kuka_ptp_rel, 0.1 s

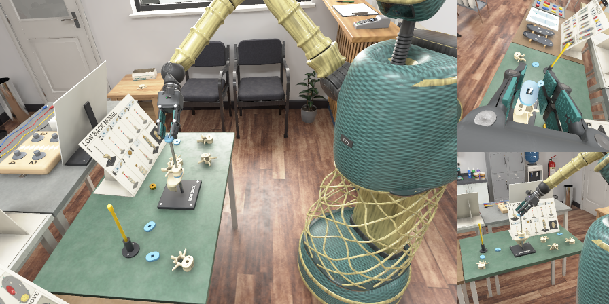R joints 152 29 6 105 38 -37 77, 792 -224 313, 37 70 -61, 88 -47 -1, 32. Torso joints 524. Base. Camera 885 670 860, -26 -76 -60, -92 38 -8

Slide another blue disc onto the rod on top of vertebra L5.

PTP_REL {A1 -1.53, A2 0.98, A3 0.65, A4 0.49, A5 0.21, A6 1.43, A7 -1.65}
GRIP(18.2)
